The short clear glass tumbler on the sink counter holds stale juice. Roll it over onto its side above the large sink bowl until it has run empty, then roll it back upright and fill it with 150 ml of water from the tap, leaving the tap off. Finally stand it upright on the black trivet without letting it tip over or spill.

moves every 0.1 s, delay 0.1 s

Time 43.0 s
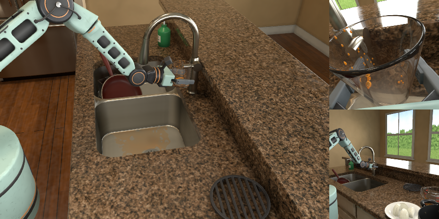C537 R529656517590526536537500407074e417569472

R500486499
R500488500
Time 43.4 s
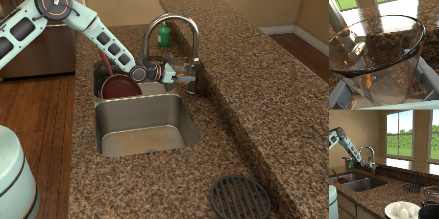C537 R529653517590526536537499407074e416567471

hold
hold
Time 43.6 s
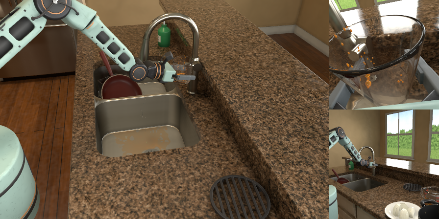C537 R529652517590526536537499407074e416567471

hold
R496498499
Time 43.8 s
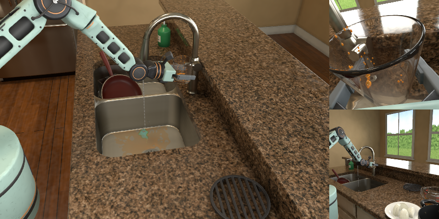C537 R529652517590526536537499407074e416567471

R492499497
R483501494
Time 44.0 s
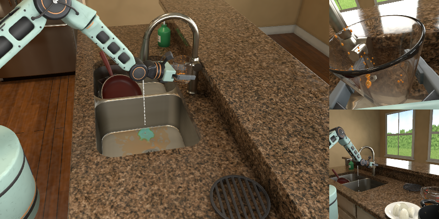C537 R529652517590526536537500407074e416566471

R475505491
R463511489
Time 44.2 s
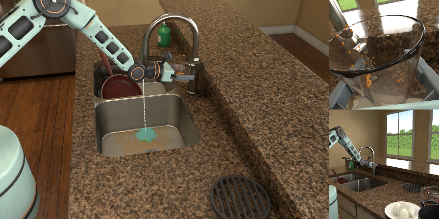C537 R527652516590526536537500407074e414565471

R453516489
R443522489
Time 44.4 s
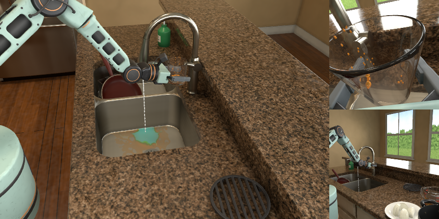C537 R521654514590526536537500407074e412563472

R437526490
R434529490
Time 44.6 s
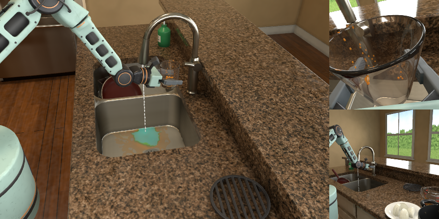C537 R509659512590526536537500407074e409562474

R433530492
R437528498
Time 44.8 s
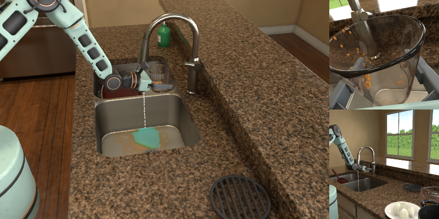C537 R501662511590526536537500407074e406562476

R441525507
R450520519
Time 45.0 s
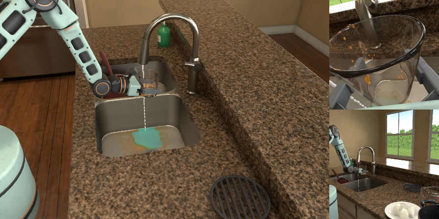C537 R490667511590526536537500407074e403564480

R459516528
R474511535
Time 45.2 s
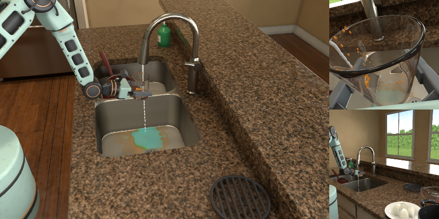C537 R481671515590526536537500407074e399566483

R488506537
R505504534
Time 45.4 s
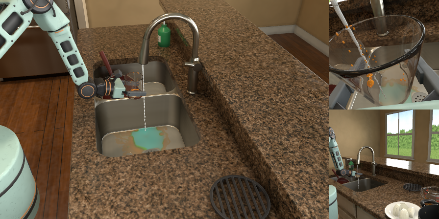C537 R478672519590526536537500407074e396568486

R518501530
R526500523
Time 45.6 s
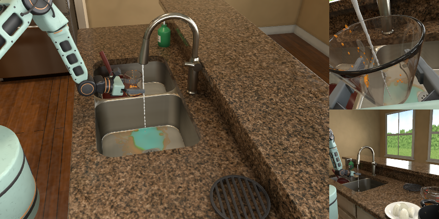C537 R479673525590526536537500407074e396570487

R527499518
R521499512
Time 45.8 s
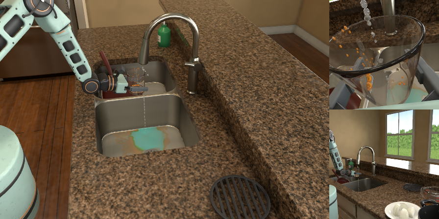C537 R484673529590526536537500407074e398571487

R514498509
hold
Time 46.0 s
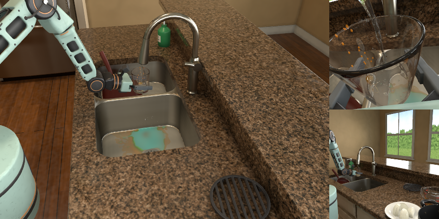C537 R487673531590526536537500407074e399572487

R503499501
hold
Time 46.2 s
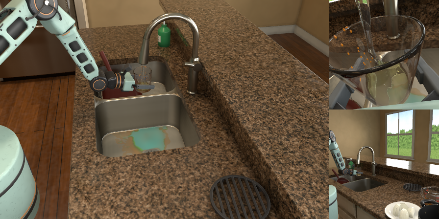C537 R488673532590526536537500407074e399573487

hold
hold
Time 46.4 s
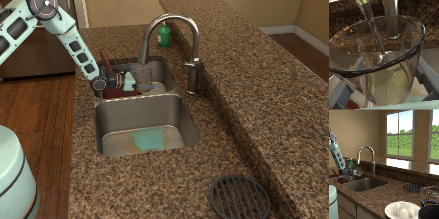C537 R488673532590526536537500407074e399573487

hold
hold
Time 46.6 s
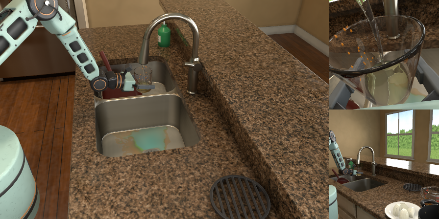C537 R488673532590526536537500407074e399573487

hold
hold
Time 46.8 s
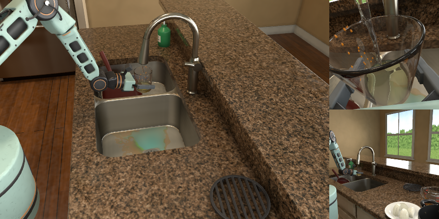C537 R488673532590526536537500407074e399573487

hold
hold
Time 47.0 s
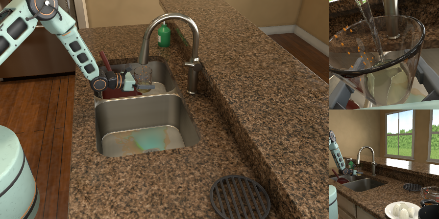C537 R488673532590526536537500407074e399573487

hold
hold
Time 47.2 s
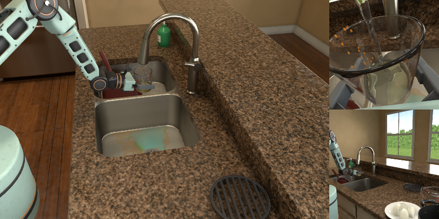C537 R488673532590526536537500407074e399573487

hold
hold
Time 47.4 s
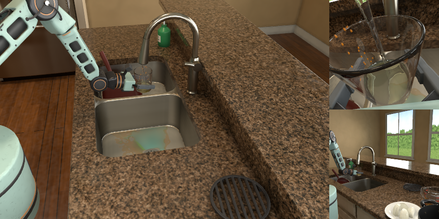C537 R488673532590526536537500407074e399573487

hold
hold
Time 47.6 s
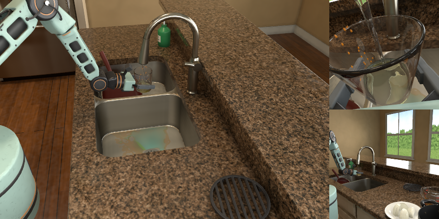C537 R488673532590526536537500407074e399573487

hold
hold
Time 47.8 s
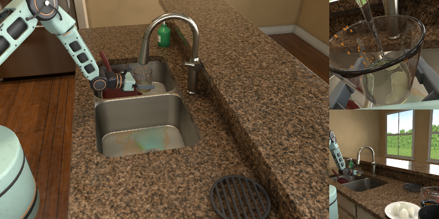C537 R488673532590526536537500407074e399573487

hold
hold
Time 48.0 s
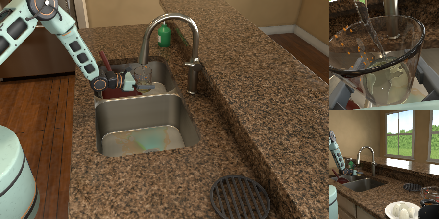C537 R488673532590526536537500407074e399573487

hold
hold
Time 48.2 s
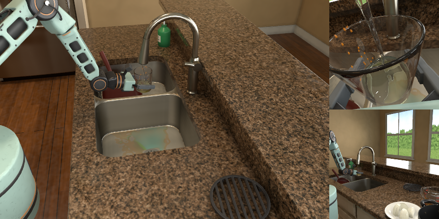C537 R488673532590526536537500407074e399573487

hold
hold
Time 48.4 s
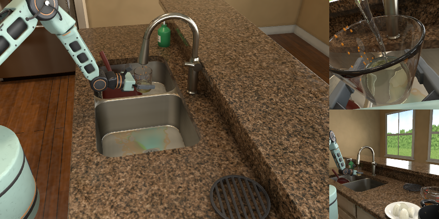C537 R488673532590526536537500407074e399573487

hold
hold
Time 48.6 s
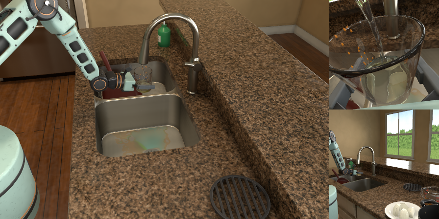C537 R488673532590526536537500407074e399573487

hold
hold
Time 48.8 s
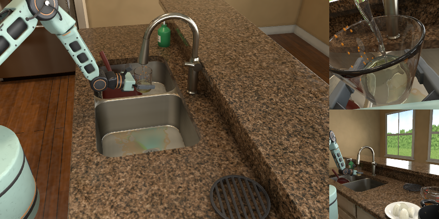C537 R488673532590526536537500407074e399573487

hold
hold
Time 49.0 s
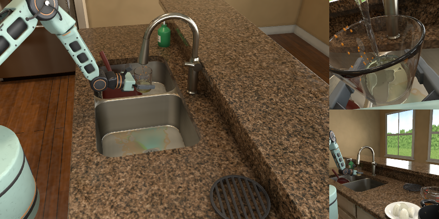C537 R488673532590526536537500407074e399573487

hold
hold
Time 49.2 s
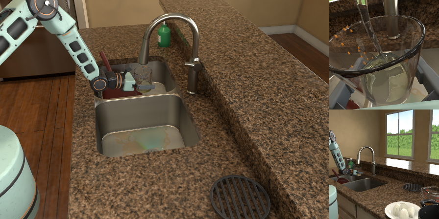C537 R488673532590526536537500407074e399573487

hold
hold
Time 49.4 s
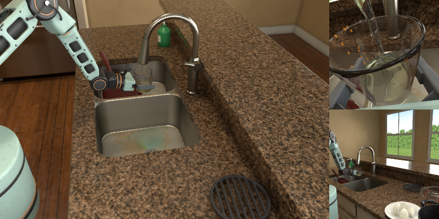C537 R488673532590526536537500407074e399573487

hold
hold
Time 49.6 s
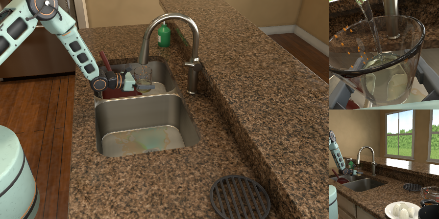C537 R488673532590526536537500407074e399573487

hold
hold
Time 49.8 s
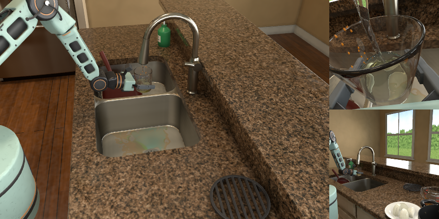C537 R488673532590526536537500407074e399573487

hold
hold
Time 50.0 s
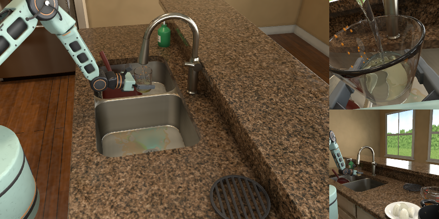C537 R488673532590526536537500407074e399573487

hold
hold
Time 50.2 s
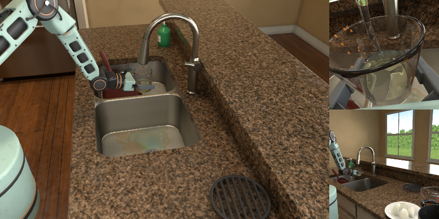C537 R488673532590526536537500407074e400573487

hold
hold
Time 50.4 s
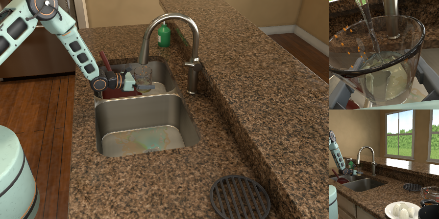C537 R488673532590526536537500407074e400573487

hold
hold
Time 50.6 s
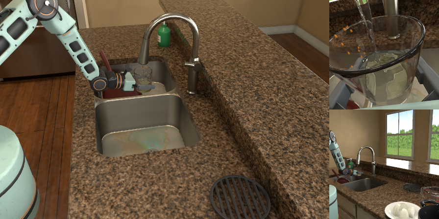C537 R488673532590526536537500407074e400573487

hold
hold
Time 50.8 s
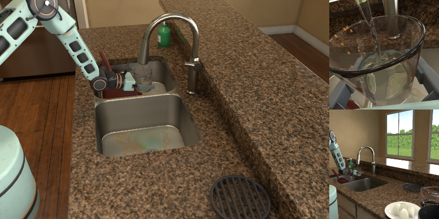C537 R488673532590526536537500407074e400573487

hold
hold
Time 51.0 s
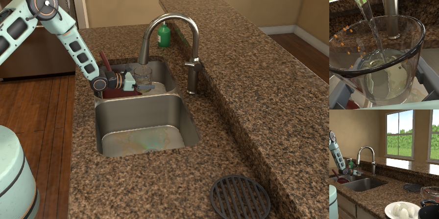C537 R488673532590526536537500407074e400573487

hold
hold
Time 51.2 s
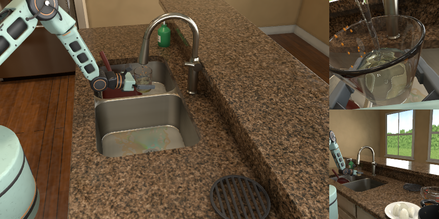C537 R488673532590526536537500407074e400573487

hold
hold
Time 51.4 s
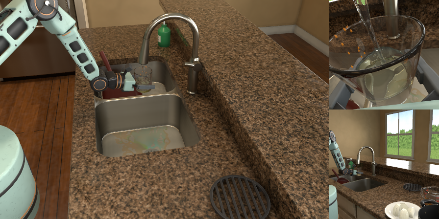C537 R488673532590526536537500407074e400573487

hold
hold
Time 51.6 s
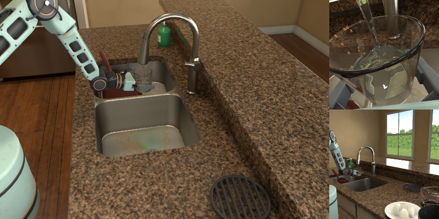C537 R488673532590526536537500407074e400573487

hold
R499498499
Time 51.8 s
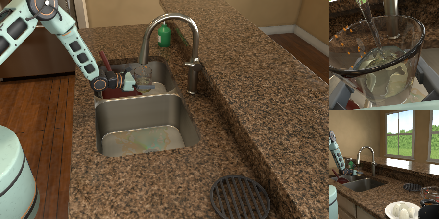C537 R488673532590526536537500407074e400573487

hold
R497498498
